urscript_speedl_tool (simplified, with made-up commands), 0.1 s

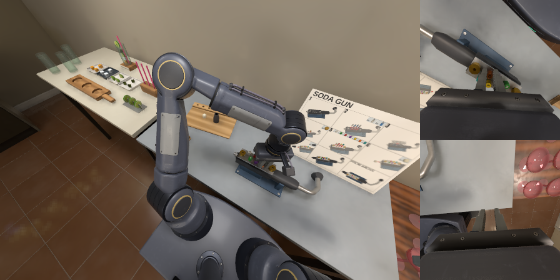R 513 438 -49, 0 100 0, 84 0 -54, 20. L 208 500 239, 0 100 0, -100 0 4, 14. Base. Head 33 54. Camera 621, 0 81 58, 100 0 0

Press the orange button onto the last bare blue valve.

right: speedl(in_tool([0.000, 0.000, 0.000, 0.00, 0.00, 0.00]), a=5)
right: rq_move(208)
left: speedl(in_tool([0.000, -0.001, 0.006, 0.00, 0.00, 0.00]), a=5)
left: rq_move(254)
set_base([0.000, 0.000, 0.00])
set_head([0.00, 0.00])
